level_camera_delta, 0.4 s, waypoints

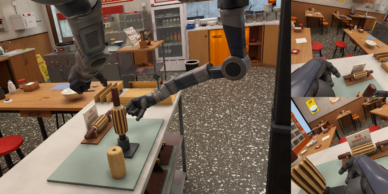R -115 446 943, -46 49 -74, -85 0 52, 36, tips 15 12 125, 15 82 125, 6 44 74, -10 40 66, -21 39 60. L -193 219 744, 22 71 67, 95 0 -31, 36, tips 15 -12 124, 15 -82 125, 6 -44 74, -10 -40 66, -21 -39 59. Base. Camera 581, -4 36 93, 99 12 0

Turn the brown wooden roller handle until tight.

R508478514508500494501t500500500i501500500m500500500r500500499l500500500 L500500500500500500501t500500500m500500500r500500500l500500500 B500500500
